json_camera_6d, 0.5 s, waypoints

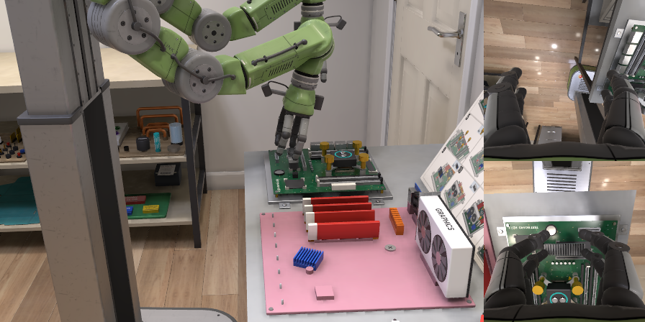R 106 -34 1343, -21 90 38, -1 -39 92, 44, tips 18 -30 147, 18 30 146, -18 37 148, -18 -37 148. L 191 -248 1569, 4 91 41, 6 40 -91, 126, tips 18 74 147, 18 -74 147, -18 -74 147, -18 74 147. Base. Camera 588, -4 -91 -41
{"right": {"position": [0.106, -0.034, 1.343], "rotation": [-0.977, -0.192, -0.095, -0.012, -0.390, 0.921], "gripper": 0.044, "thumb": [0.018, -0.030, 0.147], "index": [0.018, 0.030, 0.146], "middle": [-0.018, 0.037, 0.148], "ring": [-0.018, -0.037, 0.148]}, "left": {"position": [0.191, -0.248, 1.569], "rotation": [0.997, -0.061, 0.042, 0.063, 0.403, -0.913], "gripper": 0.126, "thumb": [0.018, 0.074, 0.147], "index": [0.018, -0.074, 0.147], "middle": [-0.018, -0.074, 0.147], "ring": [-0.018, 0.074, 0.147]}, "base": [0.000, 0.000, 0.000]}

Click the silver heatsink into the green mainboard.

{"right": {"position": [0.110, -0.028, 1.367], "rotation": [-0.976, -0.189, -0.105, -0.022, -0.400, 0.916], "gripper": 0.044, "thumb": [0.018, -0.030, 0.147], "index": [0.018, 0.030, 0.147], "middle": [-0.018, -0.006, 0.132], "ring": [-0.018, 0.007, 0.132]}, "left": {"position": [0.191, -0.248, 1.569], "rotation": [0.997, -0.062, 0.042, 0.064, 0.403, -0.913], "gripper": 0.126, "thumb": [0.018, 0.074, 0.147], "index": [0.018, -0.074, 0.147], "middle": [-0.018, -0.074, 0.147], "ring": [-0.018, 0.074, 0.147]}, "base": [0.000, 0.000, 0.000]}
